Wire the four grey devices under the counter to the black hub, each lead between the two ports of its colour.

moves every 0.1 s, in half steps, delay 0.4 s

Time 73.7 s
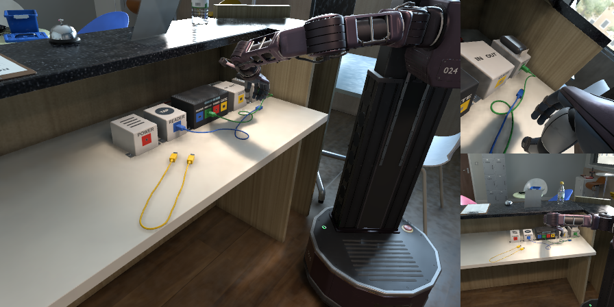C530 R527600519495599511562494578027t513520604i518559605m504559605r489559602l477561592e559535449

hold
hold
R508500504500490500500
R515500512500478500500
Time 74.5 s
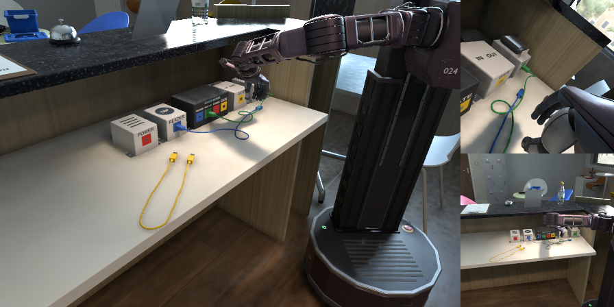C530 R526600519495599511560494579027t513520604i518559605m504559605r489559602l477561592e559534448

R526500527497448499500
R521500523500460500500
R518500521500466500500
R515498520500468500500
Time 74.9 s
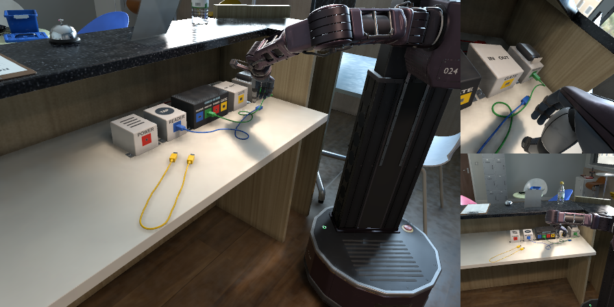C530 R531601523493599507535495594027t513520604i518559605m504559605r489559602l477561592e560528446

R516500522501468497500
R517502524501466497500
R516502522499464498500e492462594
R514502527497460499500e494480580
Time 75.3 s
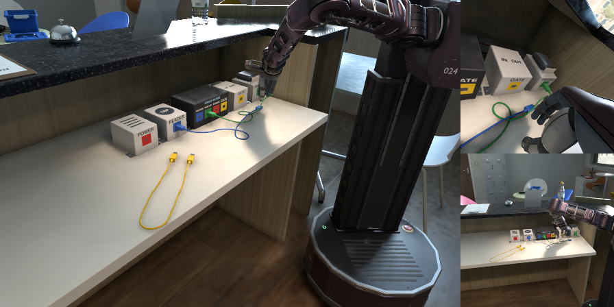C530 R535601528492600504505496600027t513520604i518559605m504559605r489559602l477561592e557512457

R514502533500450500500e491502558
R514504542499442498500e485526537
R513504544499438496500e478546522
R511506545499438496500e474564516
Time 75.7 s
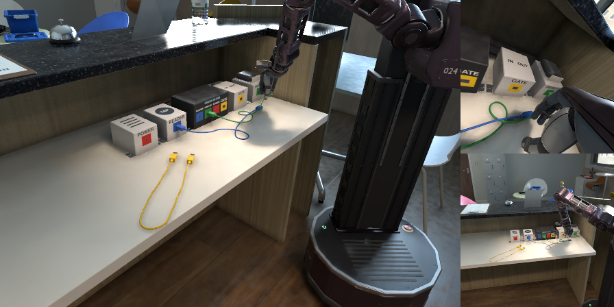C530 R538601532493600502481496598027t513520604i518559605m504559605r489559602l477561592e556500477

R510506547499438496500e470588510
R509510544499440496500e472606510
R511516537501448496500e479606512
R509524526501462497500e487592517
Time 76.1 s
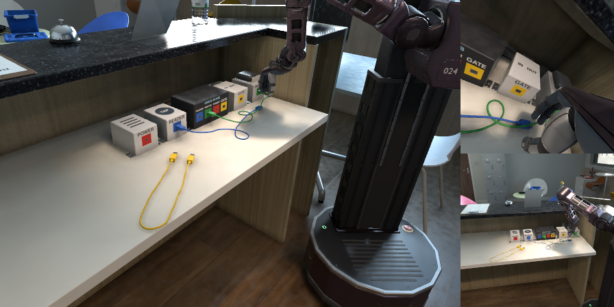C530 R541602540494600499447497585027t513520604i518559605m504559605r489559602l477561592e553504486

R505530513500480500500
R502528506
hold
R501504497
